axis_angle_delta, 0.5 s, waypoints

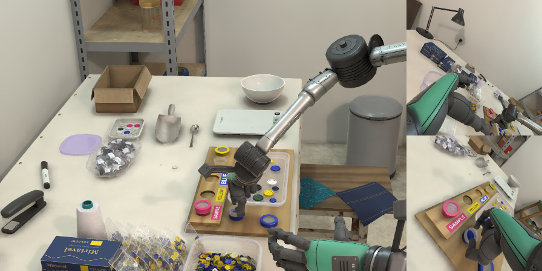R 532 -307 33, 0 1 -100, 15 -99 -1, 14, tips 17 27 107, 18 66 108, 6 45 65, -10 41 58, -22 41 52. L 436 117 274, 22 -96 -18, -97 -23 3, 96, tips 15 12 123, 21 -106 124, 4 -106 125, -13 -107 122, -28 -104 102. Camera 596 999 912, 1 -89 -46, -100 1 -4

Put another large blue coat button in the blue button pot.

right position: 0.0 -0.1 1.9; rotation: 0.87 0.14 0.47 1.7; gripper: 4.0; thumb: -0.2 -2.0 1.2; index: -0.2 2.1 1.2; middle: 0.0 -0.1 0.8; ring: 0.0 -0.1 0.4; little: 0.0 -0.1 0.3
left position: 0.0 0.0 0.0
